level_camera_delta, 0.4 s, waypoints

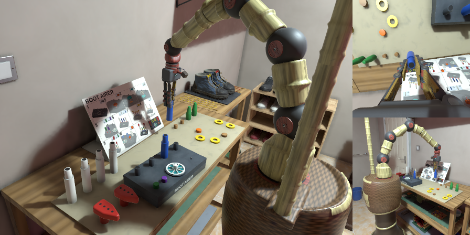R 1 544 1230, 0 100 -2, -62 -2 -78, 22. Camera 741, 3 45 89, 100 -6 0

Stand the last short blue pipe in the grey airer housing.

R452488360499500500488
